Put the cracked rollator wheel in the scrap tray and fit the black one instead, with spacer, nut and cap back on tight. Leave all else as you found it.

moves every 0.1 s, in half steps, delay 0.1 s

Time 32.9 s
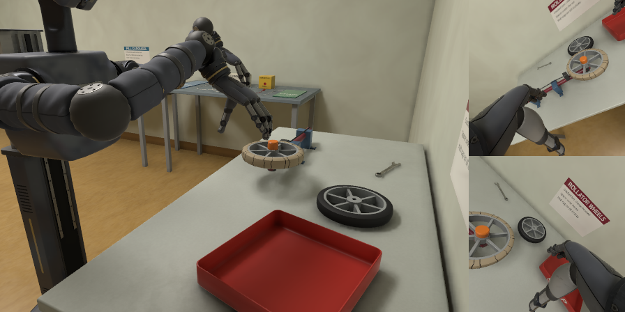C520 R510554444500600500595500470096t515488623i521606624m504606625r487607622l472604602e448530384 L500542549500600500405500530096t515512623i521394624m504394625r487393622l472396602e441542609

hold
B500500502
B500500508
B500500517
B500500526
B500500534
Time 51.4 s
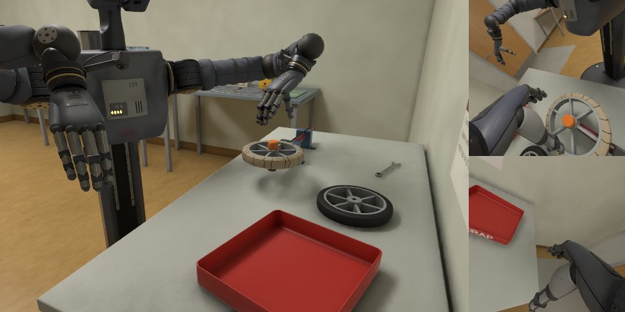C520 R445552378500600500554500416096t515488623i521606624m504606625r487607622l472604602e350507399 L534555482500600500585500553094t515508624i521399625m504398625r488398622l472398604e540527566

Lt500488500i500511500m500512500r500512500l501510504
L500500500t500488500i500511500m500512500r500512500l500508503
Lt500497500i500501500m500501500r500506500
Lt501484500i500507500m500504500r500506500l500506501
Lt500496500i500504500m500505500
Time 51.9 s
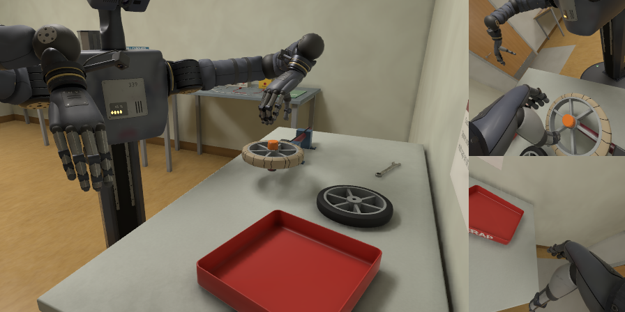C520 R445552378500600500554500416096t515488623i521606624m504606625r487607622l472604602e350507399 L534555482500600500585500553065t515493625i521413626m504413625r488415622l472412609e540527566

Lt500497500i500503500m500505500l500503500
Lt500495499i500503499
Lt500501500i500501500m500501500
hold
hold
hold
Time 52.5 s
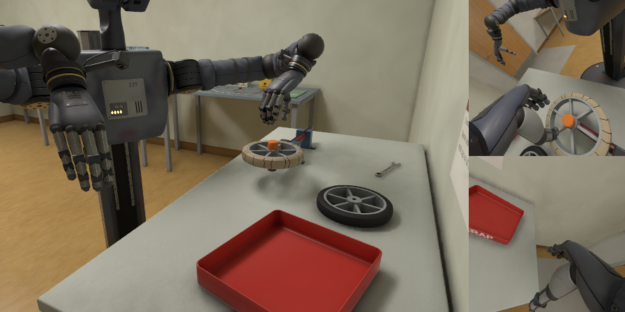C520 R445552378500600500554500416096t515488623i521606624m504606625r487607622l472604602e350507399 L534555482500600500585500553053t515487625i521419626m504418625r488418622l472416610e540527566

Re500506500 L500498500e500498500
R500498502e500510500 Le500504498
Re502514502 Le500512496
R500498500e502516504 Le502518494
Re502518504 Le502524492
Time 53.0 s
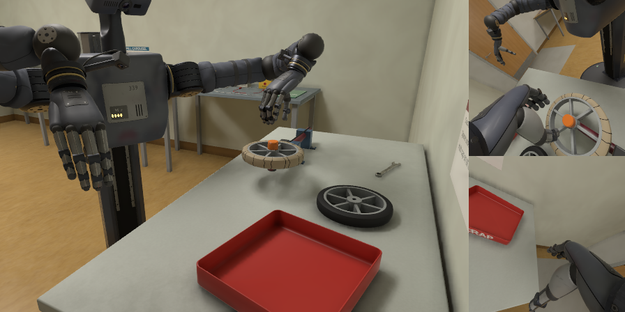C520 R445552378500600500554500416096t515488623i521606624m504606625r487607622l472604602e350509399 L534555482500600500585500553054t515487625i521419626m504418625r488418622l472416610e540528566

R500498500e504520504 Le502526490
Re504522506 Le502526490
Re504524506 Le503526488
Re504526504 Le503528488
Re504524504 Le503526488
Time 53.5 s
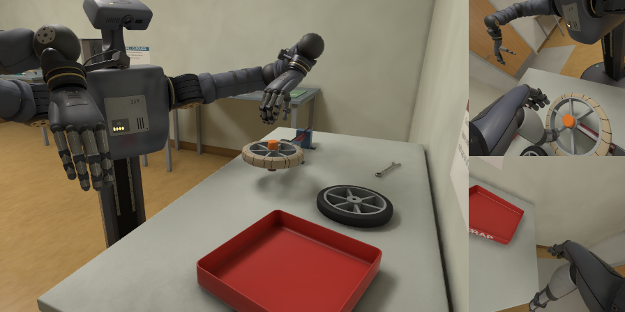C520 R445552378500600500554500416096t515488623i521606624m504606625r487607622l472604602e351515400 L534555482500600500585500553054t515487625i521419626m504418625r488418622l472416610e541535563

Re506522506 Le503524488
R500500500e506522506 Le503522488
Re506520504 Le502520490
Re504516504 Le500516492
R500502500 L500502500
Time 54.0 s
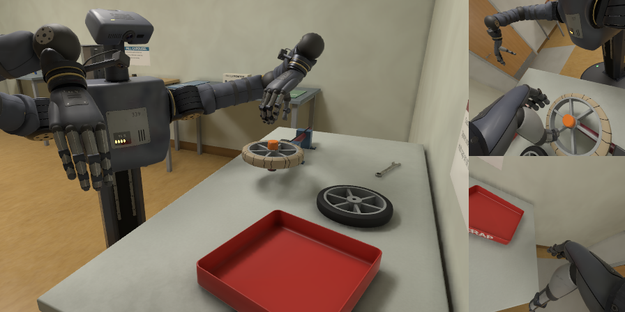C520 R445552378500600500554500416096t515488623i521606624m504606625r487607622l472604602e352521402 L534555482500600500585500553054t515487625i521419626m504418625r488418622l472416610e541541560

Re502508502 Le500510496
L500502500500502500500
hold
L498500500
hold
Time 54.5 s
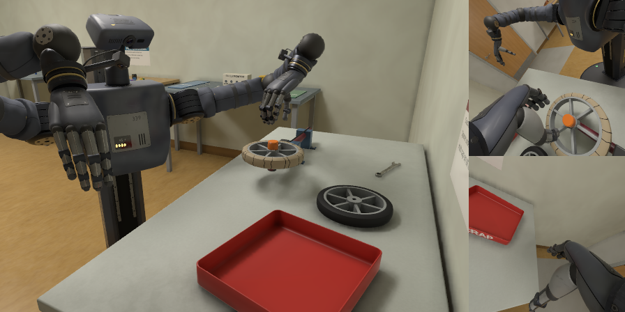C520 R445552378500600500554500416096t515488623i521606624m504606625r487607622l472604602e352523402 L534555482500600500585500553054t515487625i521419626m504418625r488418622l472416610e541543559

hold
hold
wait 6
L500510502t500498500i500501500m500501500r500502500l500502500
L500524506t500491499i500505499m500503499
L497542512t500497500i500502500m500501500
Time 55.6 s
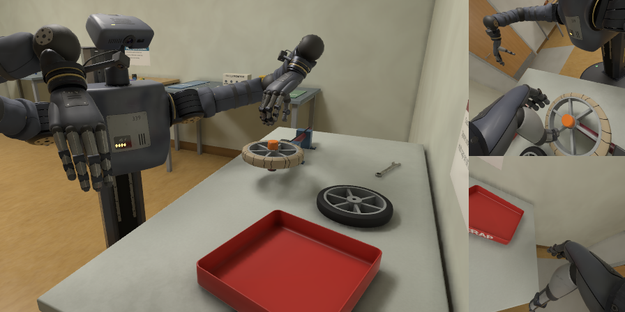C520 R445553378500600500554500416096t515488623i521606624m504606625r487607622l472604602e352523402 L534557483500600500585500552052t515486625i521420626m504419625r488419622l472417610e541544559

L497554514t500501500m500501500
L497558512
L498554510
L498546506
L500534502
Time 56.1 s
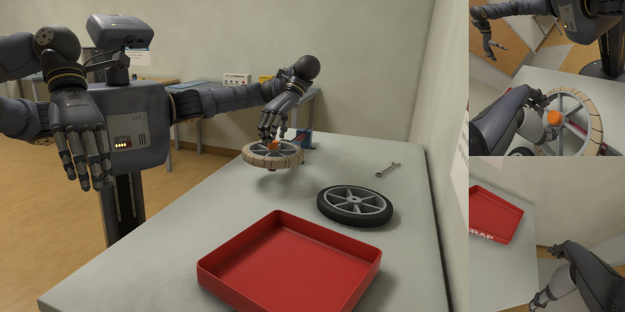C520 R445553378500600500554500416096t515488623i521606624m504606625r487607622l472604602e352523402 L534571486500600500585500553049t515485624i521421626m504420625r488420622l472418610e540550566

L500522500
L500514500
hold
L500502500
Lt500496500i500504500m500504500r500504500l500502499
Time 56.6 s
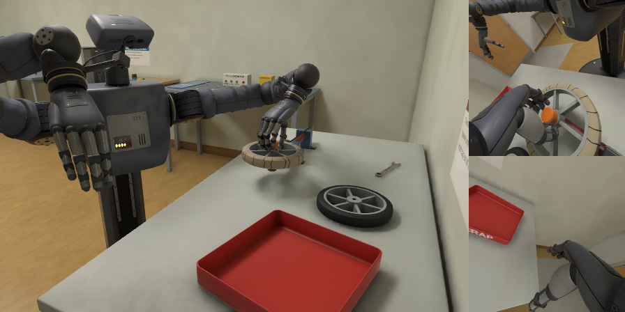C520 R445553378500600500554500416096t515488623i521606624m504606625r487607622l472604602e352523402 L534576486500600500585500553049t515485624i521421626m504420625r488420622l472418610e539552568

Lt500495500i500505500m500505500r500505500l500503499
Li500506500m500505500r500505500l500504500
Lt500496500i500506500m500505500r500505500l500506500
Lt500496500i500506500m500505500r500505500l500506500
Lt500496500i500506500m500505500r500505500l500505500
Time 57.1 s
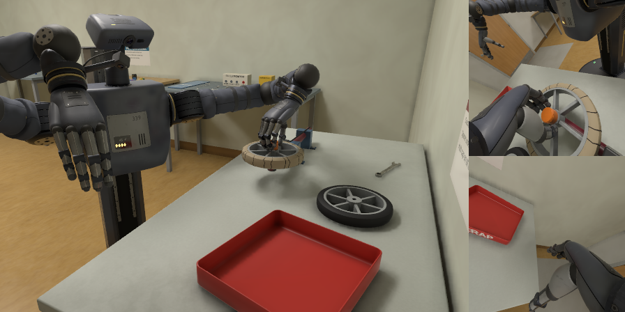C520 R445553378500600500554500416096t515488623i521606624m504606625r487607622l472604602e352523402 L534576486500600500585500553035t515479624i521430626m504428625r488428622l472426609e539552568

Lt500496500i500506500m500505500r500505500l500505500
Lt499496500i500506500m500505500r500505500l500505500
Lt499496500i500501499m500505500r500505500l500505500
Lt499500500m500505500r500505500l500505500
Lt501492498i500508498m500501499r500507500l500507500
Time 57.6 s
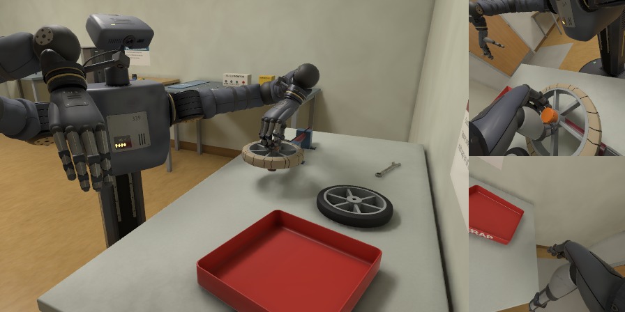C520 R445553378500600500554500416096t515488623i521606624m504606625r487607622l472604602e352523402 L534576486500600500585500553027t515476625i521433626m504434626r488435622l472432609e539552568

L500500500t502476493i499517496m500505498
Lt503469489i499520495m500507497
Li499519494m500508497
Lt503469489i499521493m500509497r500501500l501501500
Lt504469488
Lt504468488
R498500500 Lt504467487i499522492
Lm501509496
hold
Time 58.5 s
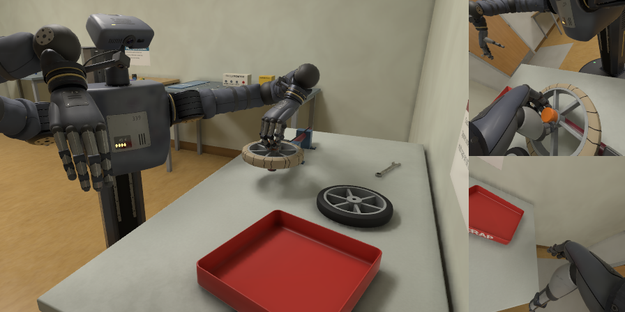C520 R445553378500600500554500416096t515488623i521606624m504606625r487607622l472604602e352523402 L534576486500600500585500553024t515473624i521434626m503435625r488442622l473439609e539552568

L498498498
L498496498
L500490500t504465486i499523492
L498486500t505462483i499525490m501510496
L498480498t505460481i499527489m501511495
R500498502 L500478500t505464484i499526490m501511496
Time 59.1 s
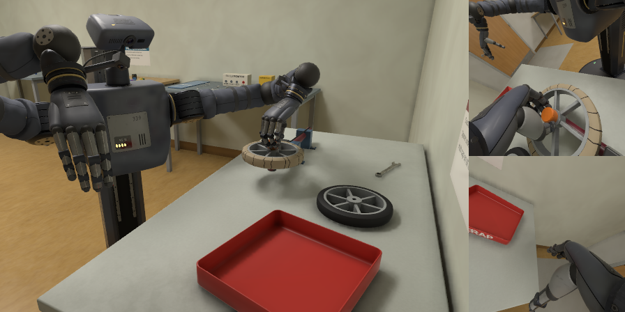C520 R445553378500600500554500416096t515488623i521606624m504606625r487607622l472604602e352523402 L534574486500600500585500553023t515472624i521434626m504435625r488442622l473439609e539552567

L502482500t504472490i500522493m501509497
L504480494
L509480486t503472490
L513480479
L513486479
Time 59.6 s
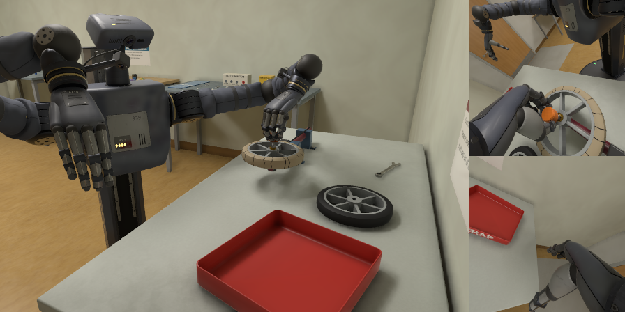C520 R445552378500600500554500416096t515488623i521606624m504606625r487607622l472604602e352523402 L535569484500600500585500553023t515472624i523434627m504435625r488442622l473439609e540549564

L511492482
hold
L500500498
hold
L500500500t505472489
hold
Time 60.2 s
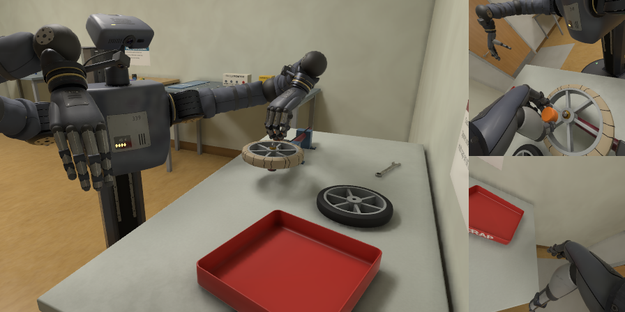C520 R445552378500600500554500416096t515488623i521606624m504606625r487607622l472604602e352523402 L537567481500600500585500553023t514473624i523434627m504435625r488442622l473439609e541548560

hold
hold
L497502484500494500500e500492496
L492504466500488500500e503488486
L485506439500480500500e505484472
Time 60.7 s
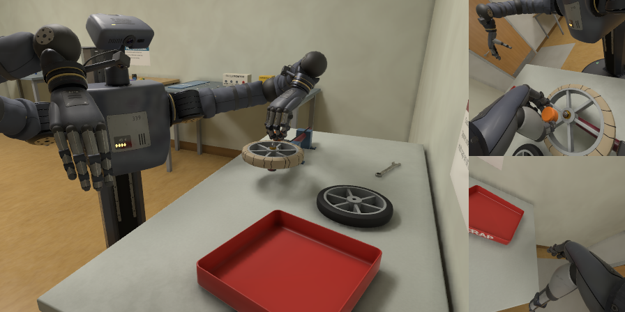C520 R445552379500600500554500416096t515488623i521606624m504606625r487607622l472604602e352523402 L537567479500600500584500554023t515472624i523434627m504435625r488442622l473439609e542547560

L480510415500470500500
L479514403498466498500t505470489i497523491m500509496
L479520401498464500500t506467487i497525490m500510496
L480536409498464500500t506463484i497528489m500511495
L482556421498464500500t505461482i498528488
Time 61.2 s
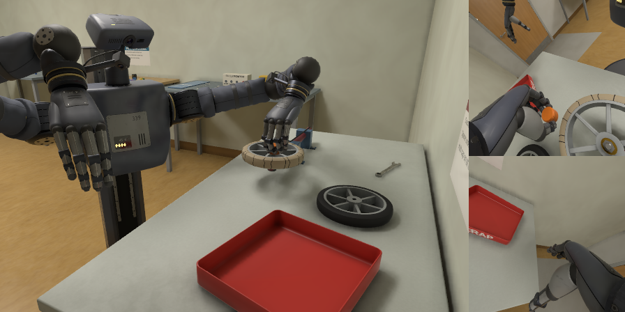C520 R445552378500600500554500416096t515488623i521606624m504606625r487607622l472604602e352523402 L531571457500600500567500575023t516473624i522434626m504436625r488442622l473439609e543543548

R500500500 L485574431498464500500m501510496e503502470
L487586441500464500500t501461482i503528489e503504472
L488588449498468500500e503510472
L492584460498474500500t498462483e503514474
L495570476498482500500t497463483i505529489e503516482
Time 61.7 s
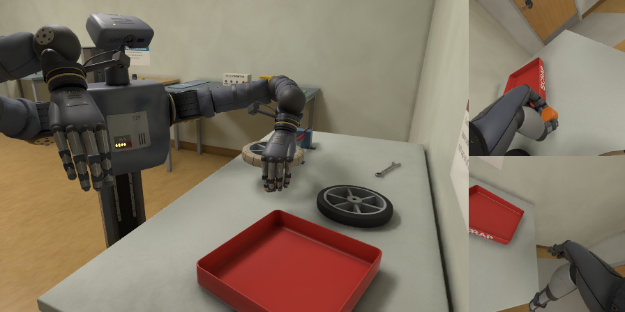C520 R445553378500600500554500416096t515488623i521606624m504606625r487607622l472604602e352523402 L527591438500600500539500592022t521472624i515433626m503437624r488442622l473439609e544543538

L496554490e502514492
L498532498t496462483
L500514500500498498500
L500506500t496462483
L500502500500500500500
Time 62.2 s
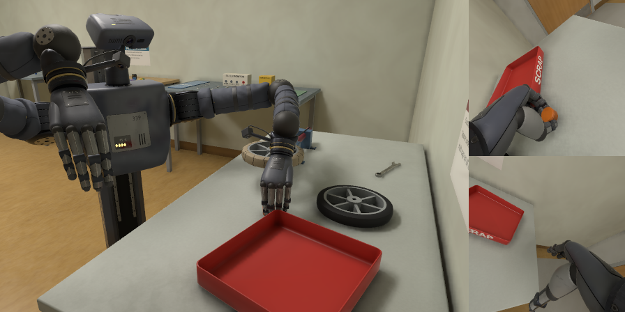C520 R445552378500600500554500416096t515488623i521606624m504606625r487607622l472604602e352523402 L526603435500600500531500595022t518472624i515433626m503436625r488442622l473439609e545546535

L500500500
Lt498462482i504530488
Lt499471489i504525492m501509497
Lt501490498i499508498m500504499
Lt508502501i494498500m500501499r500499500l500499500
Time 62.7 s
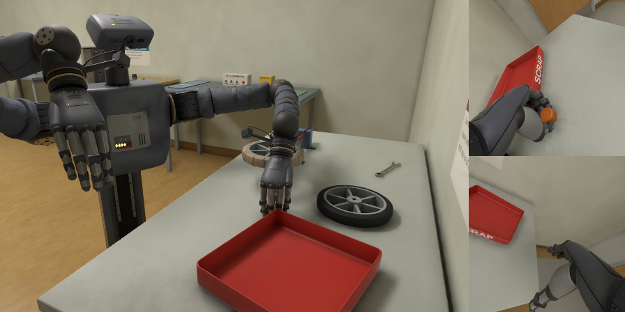C520 R445553378500600500554500416096t515488623i521606624m504606625r487607622l472604602e352523402 L526603435500600500531500595022t507471623i522435626m503434626r488442622l473439609e545546535

Lt508502501i497496500m500499500r500497500l500497500
Lt504502500i497496500m500497500r500496500l500496500
Lt501503499i497496499m500496499r500495500l500495500
Lt500511500i500490499m500489500r500486500l499484500
L500500500t500509500i502492499m501491500r500485500l500487500
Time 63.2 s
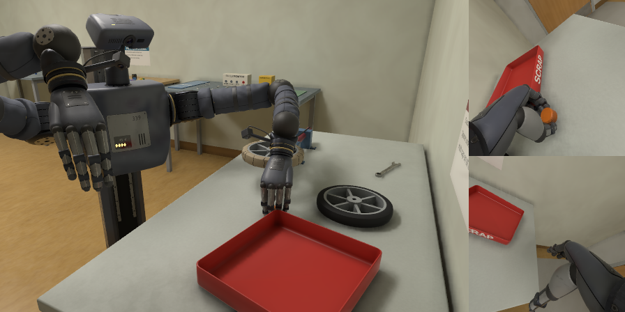C520 R445553378500600500554500416096t515488623i521606624m504606625r487607622l472604602e352523402 L526604435500600500531500595031t515476624i516429626m503431625r488438622l473435609e545546535

Lt500505500i504496499r500486499l500489500
Li504500500m501499500r500488499
L500498500r500491499
L500492500
L500484500r500498500
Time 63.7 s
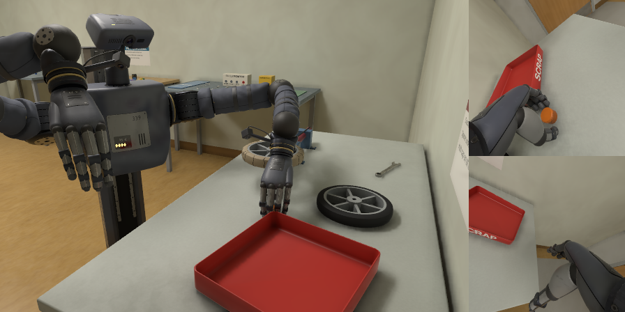C520 R445553378500600500554500416096t515488623i521606624m504606625r487607622l472604602e352523402 L526604435500600500531500595047t515484624i520422625m504423625r488417621l472420609e545546535

L500470500r500503501
L500458500r500506501
L500460500r500506501
L498472500
L500486500
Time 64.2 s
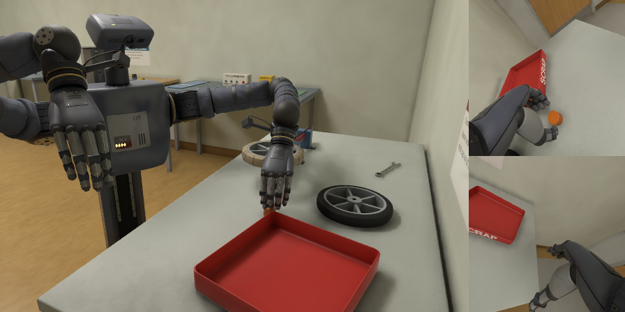C520 R445552378500600500554500416096t515488623i521606624m504606625r487607622l472604602e352523402 L526595435500600500531500595046t515484624i521422625m504423625r488421622l472420609e545544536

L500496500
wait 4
Lt500503501i500496501m500504498r500501499
Lt500511502i498487502m501520487r500514494l501507499
Lt500521501i496478500m501528472r501533476l504524492
Lt500523498i495478497m502526459r502535457l506539472
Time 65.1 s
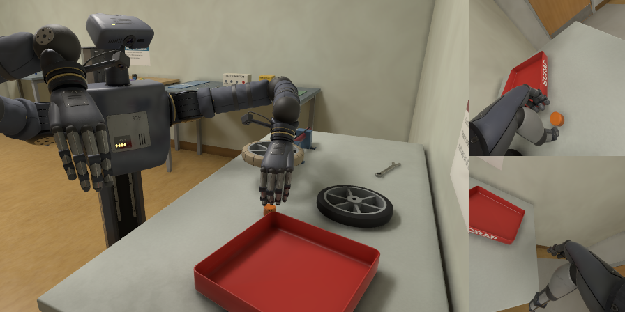C520 R445553378500600500554500416096t515488623i521606624m504606625r487607622l472604602e352523402 L526594435500600500531500595050t515488625i520416627m504431621r488426620l473422609e545544536

Lt500517497m501513465r499520455l505531458
Lr501505471l502514462
Lm500501492r501500491l501502481
Lr501500498
L502498502t500496501i500504501r501500498l500499497
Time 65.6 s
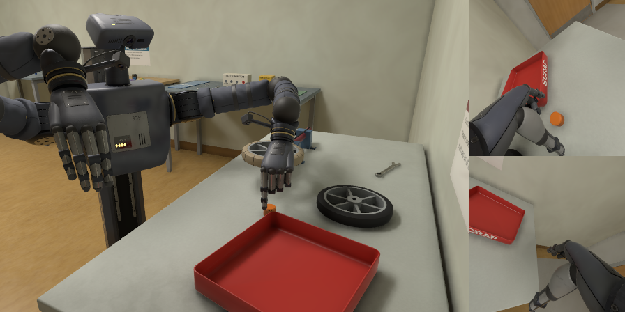C520 R445553378500600500554500416096t515488623i521606624m504606625r487607622l472604602e352523402 L526594435500600500531500595072t515512623i515395624m506456576r490460568l479462563e545544536

L510490506500496500500t500488501i500511501l500499497
L521480513498492500500t500488501i500512501r500500498
L539470526498488500500t500488499i500513495e497490530
L556460537500482500500t500490493i500513487
L570452545500478500500t500488486i500513483
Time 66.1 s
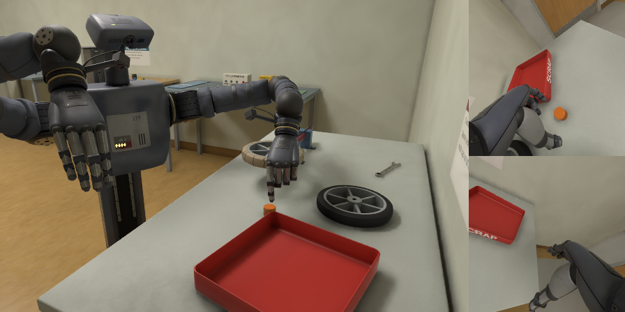C520 R445553378500600500554500416096t515488623i521606624m504606625r487607622l472604602e352523402 L531590438500600499526501597051t515499624i515410624m506457575r490460566l478461560e544543540

L576456550500476500500t501489484i501510488
L582464552498476500500t501489489i501509495
L584476552498476500500t500495495i500503499
L586492554500476500500t500497498i500504500
L586506554500476500500i500501499e492510536
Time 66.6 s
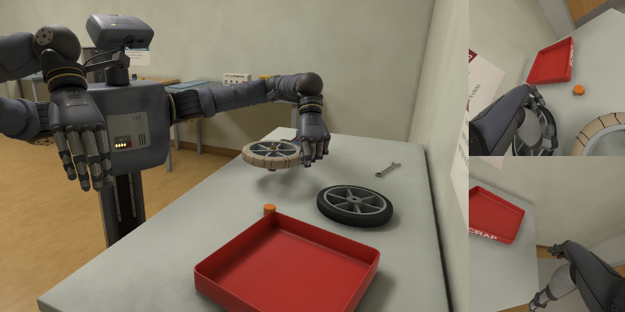C520 R445552378500600500554500416096t515488623i521606624m504606625r487607622l472604602e352523402 L553579451500600498503502600025t516482607i516427608m506457575r490460566l478461560e543545553

L586516554500476500500t501495499i501506498m501500498r500500499l500500499
L586518554500476500500t500498500i500501500m501500500r500499500l501500500
L586522554500476498500t500497500i500503500m500500499
L586522554498476498500t501491498i501508498m500500497r500499498l500500498
L586522554498476498500t501499500i500498500m500500501r500500501l500501500
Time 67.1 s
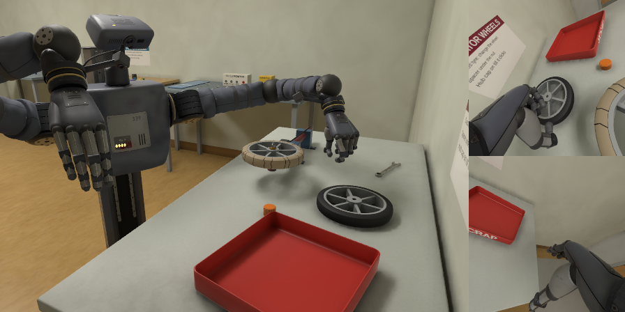C520 R445552378500600500554500416096t515488623i521606624m504606625r487607622l472604602e352523402 L577583466500600497480503598019t516478606i517431607m506457574r490460566l479461560e541549562

L586522554500476500500r500500501l500500501
L586520554500478500500t500504501l500500501
L586520554500476498500e498496502
L586520554498476498500
L586520554498476498500
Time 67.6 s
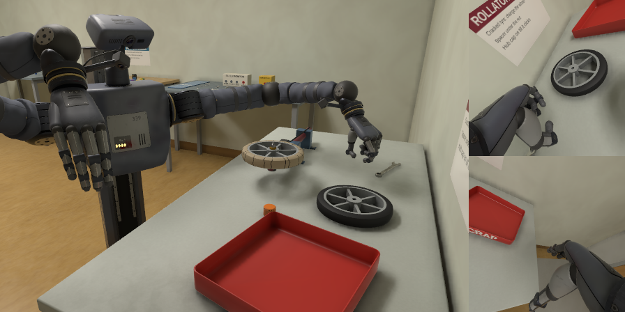C520 R445552378500600500554500416096t515488623i521606624m504606625r487607622l472604602e352523402 L601589481501600497458503591019t517477606i517429607m506457575r490459566l479461560e540551564

L584522554500476498500
L584520552500476498500
L582520550500478498500
L574518546500480498500
L554514535500484498500
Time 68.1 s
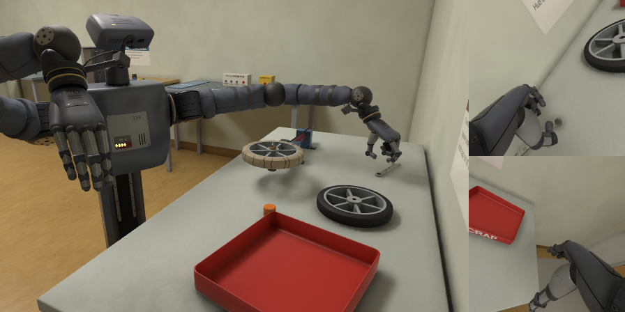C520 R445553378500600500554500416096t515488623i521606624m504606625r487607622l472604602e352523402 L625595496503600496439505579019t517477606i517429607m506457575r490459566l479461560e543551558

L535508522500490498500
L518502511
L504500502500498500500
hold
hold
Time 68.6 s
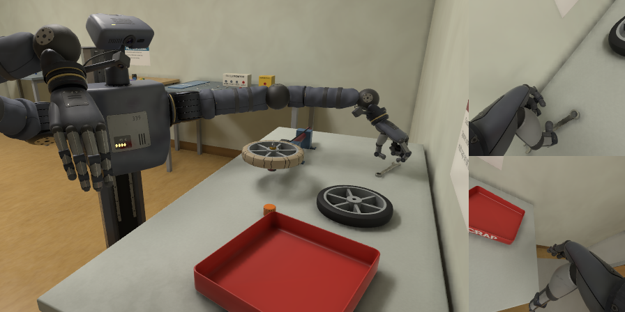C520 R445553378500600500554500416096t515488623i521606624m504606625r487607622l472604602e352523402 L634597501503600496433505574019t517477606i517429607m506457575r490459566l479461560e544552551

Lt500497500i500502500m500500499r500500499
Lt500499500r500501500
Lt500496499i500503499r500500499l500500499
Lt500501500i500500501r500500501l501500500
Lm500500501r500500501
Lt500501501r500500501
hold
hold
hold
Lr500500499
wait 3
L494504496
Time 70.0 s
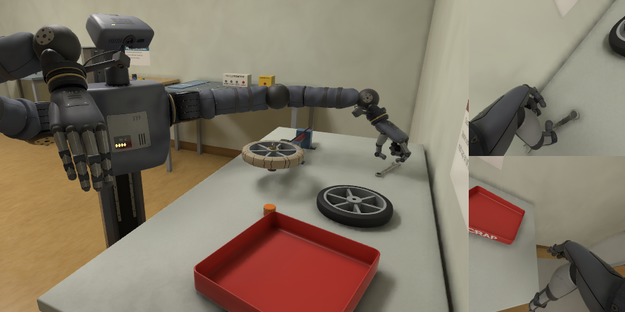C520 R445553378500600500554500416096t515488623i521606624m504606625r487607622l472604602e352523402 L634597501503600496433505574017t517475607i517430608m506457575r490460566l479461560e544552552

L486510491
L477520487
L469528483
L465532482500498500500e490502534
L469532485
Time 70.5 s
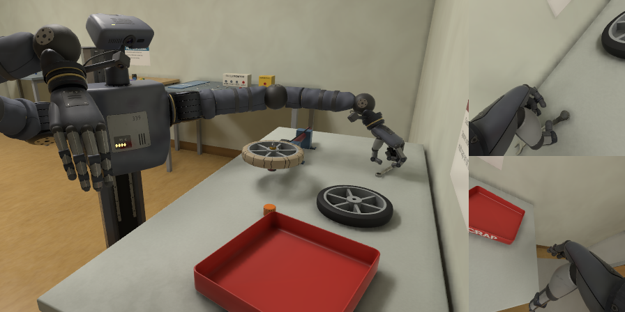C520 R445552378500600500554500416096t515488623i521606624m504606625r487607622l472604602e352523402 L629602498504600496433505574017t517475607i517430608m506457575r490460566l479461560e543553557

L478530489
L488528495
L496518498
L500510500
L500506500
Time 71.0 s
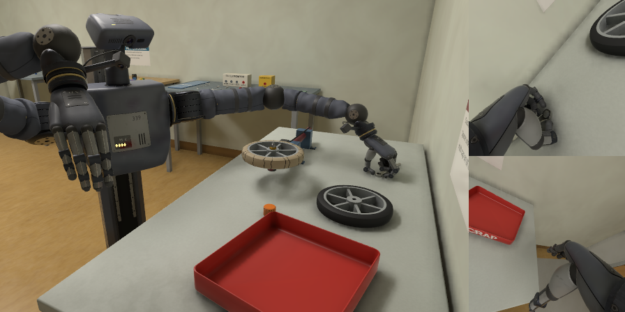C520 R445552378500600500554500416096t515488623i521606624m504606625r487607622l472604602e352523402 L624609496504600496432505573017t517475606i517430608m506457575r490460566l479461560e542554561

hold
Lt501496501i501505500
R500500500 L502506498
Lt501496500i501505499
Li500505500
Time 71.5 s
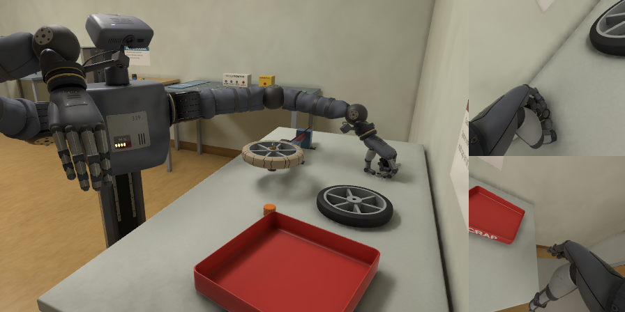C520 R444552379500600500554500416096t515488623i521606624m504606625r487607622l472604602e352523402 L624609496503600496432505573011t517472606i518435608m506457575r490460566l479461560e542554561

Lt500498500i500505500
Lt500498501i500505500
L500504500t500497501i500505500
Lt501497499i501504498m500500499
Lt501489495i502511493m500500497r500500498l500500498
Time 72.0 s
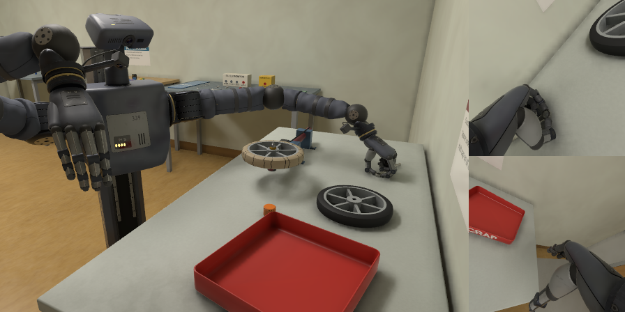C520 R444552378500600500554500416096t515488623i521606624m504606625r487607622l472604602e352523402 L624609496504600496432505573007t517470606i518440608m506457575r490460566l479461560e542554561

Lt503481490i504518488r500500497
R502500500 L502504502t503479489i505520486m500500497l500500497
Lt503478488i505522485m500500497r500500497
Lm500500497r500500497l501499498
Lm500500497r500500497l501499498
